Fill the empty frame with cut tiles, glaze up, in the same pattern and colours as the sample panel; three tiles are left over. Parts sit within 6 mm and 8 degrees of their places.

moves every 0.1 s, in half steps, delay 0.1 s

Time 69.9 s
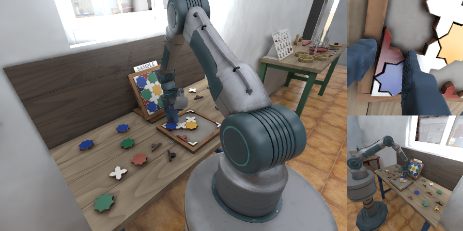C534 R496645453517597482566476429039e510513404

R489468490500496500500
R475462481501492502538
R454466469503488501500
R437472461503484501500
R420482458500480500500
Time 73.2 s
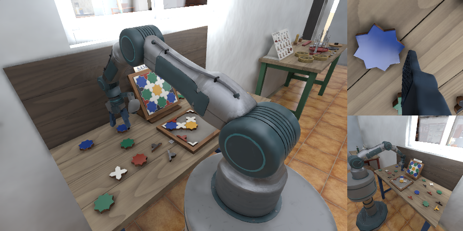C534 R432647446519598495595481474077e475532392

R504512498
R504504498
hold
R502498499
R502498499498500501478
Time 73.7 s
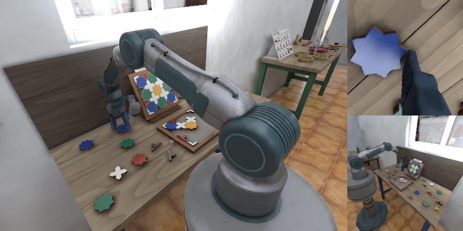C534 R432650446519598495595481474077e475533392

hold
hold
hold
R504494498
R504486498
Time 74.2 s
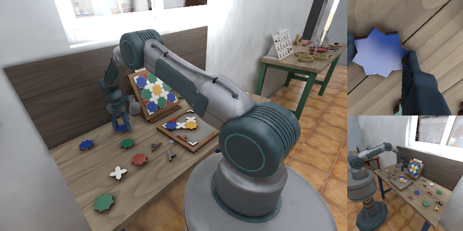C534 R432650446519598494595481474065e475534392

R504474498
R512458497
R526448494
R552446493501502502500
R578454492500504500500
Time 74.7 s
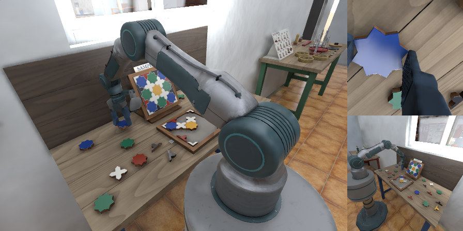C534 R437640446518598495595481474065e479523391

R598468491500504500500
R610482494499504498500
R615492499499506498500
R614494503499506498500
R615496510500506500500
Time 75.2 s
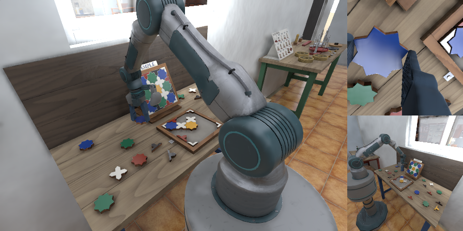C534 R465636445518598494593481470065e494508392

R613496515
R612496522500504500500
R610496527499506498500
R610498532499506498500
R607498538501506497500
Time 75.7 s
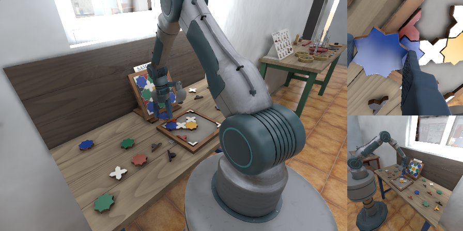C534 R494636452517598492592481465065e510503397

R605498543
R600500548502504499500
R591504547502504499500
R578510543502504499500
R557514535502504499500
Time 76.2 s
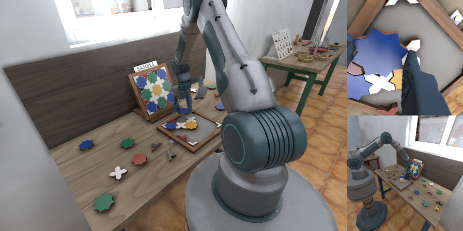C534 R519637464517598492590481462065e523507404

R541516525
R523512516
R512508506
R503502501
hold
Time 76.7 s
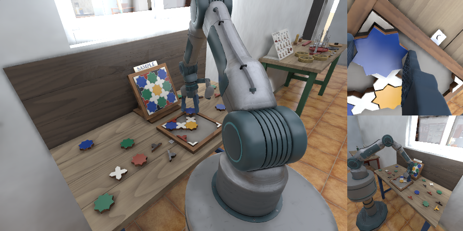C534 R525641469517598492590481461065e527510407

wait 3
R498496496
R496496495
hold
R496498497
hold
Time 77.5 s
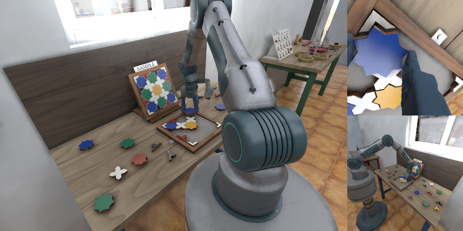C534 R524641469517598492590481461065e526510407

hold
R498500496500502500500
R500506496500504500500
R500510496
R501512497
R499512498
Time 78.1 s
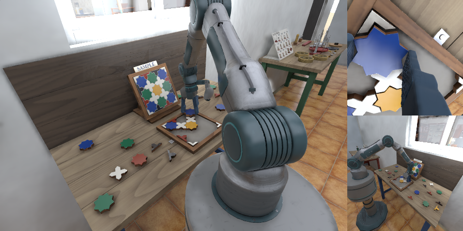C534 R525643468517598492589481459065e526512408

R499510498
R499506498
R501502497
hold
R501498497500500500510
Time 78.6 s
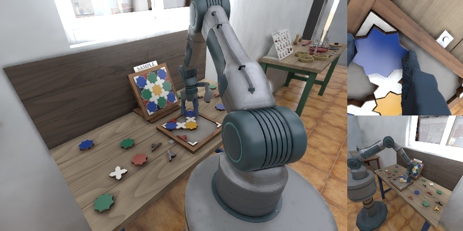C534 R525646468517598492589481459065e526513408

R501498497500500500506
hold
hold
R498496496
R498488496
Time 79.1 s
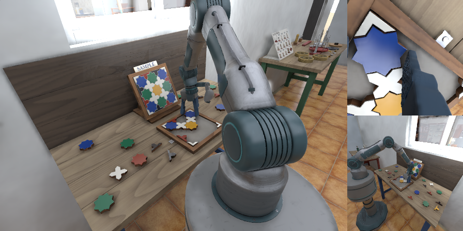C534 R525646468517598492589481459071e526513408

R501476497
R517464499500502500500
R535460499500504500475
R562466499499508498500
R582474501499510498500
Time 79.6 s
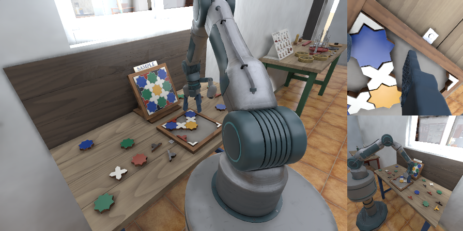C534 R532638468517598491588481456047e531508406

R600484501498510496500
R609490501498510496500
R611496500498512496500
R611498500498512496500
R611498500498512496500
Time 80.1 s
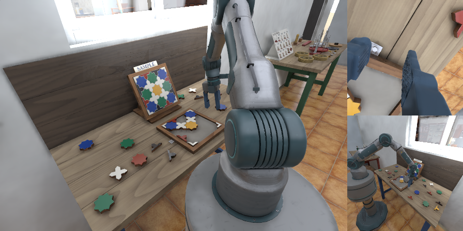C534 R560636469518598488583478448046e546509407

R609500501500512496500
R599504499500510496500
R586508499501508497500
R566512500499508498500
R548516499
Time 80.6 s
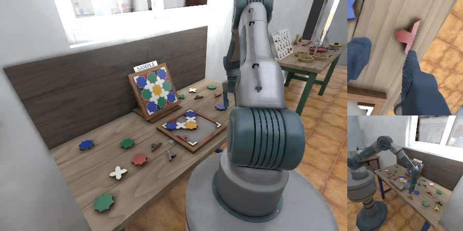C534 R585639470518597485577477441046e559514408

R527514501501502497500
R512508497501502497500
R504500498
R501498497
hold
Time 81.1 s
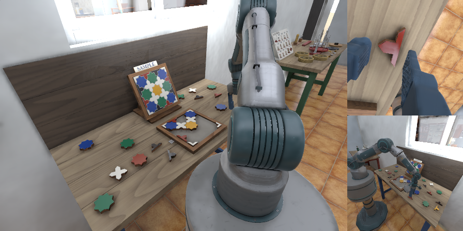C534 R589641471519597485576476440046e561516409

hold
R497510499
R497522499
R499530498
R499528498
R499522498
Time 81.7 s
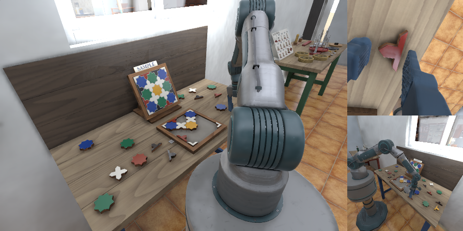C534 R589646471519597485576476440046e562520411

R499514498
R499506498
hold
hold
R498496496500498500478
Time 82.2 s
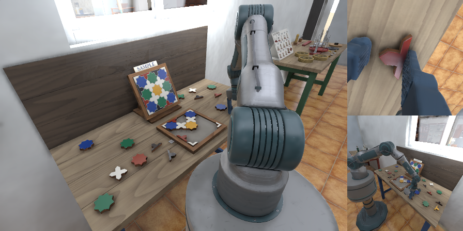C534 R589650471519597485576476440046e562522412

hold
R499498498500500500500
hold
R501496497
R500486496
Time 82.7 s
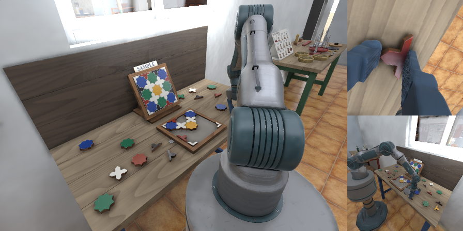C534 R589650471519597485576476440033e562522412

R498476496
R491460491
R481450483500502500500
R462446467500504500500
R444454451500506500500
